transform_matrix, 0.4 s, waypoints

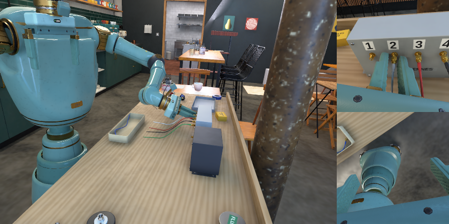R 385 -223 1161, 0 0 -100, 0 -100 0, 110. L 622 226 920, 83 42 -36, 31 -90 -32, 16. Base. Camera 947 -591 1255, -45 82 -35, 87 50 5
right matrix: 1.000 0.000 0.003 0.385 0.000 -1.000 -0.002 -0.223 0.003 0.002 -1.000 1.161; gripper: 0.110
left matrix: 0.457 0.308 0.834 0.622 -0.154 -0.896 0.416 0.226 0.876 -0.319 -0.362 0.920; gripper: 0.016
base: 0.000 0.000 0.000

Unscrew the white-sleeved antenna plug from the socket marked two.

right matrix: 1.000 0.000 0.002 0.385 0.000 -1.000 0.000 -0.224 0.002 0.000 -1.000 1.161
left matrix: 0.621 0.178 0.763 0.623 -0.616 -0.490 0.616 0.225 0.484 -0.853 -0.195 0.921; gripper: 0.010
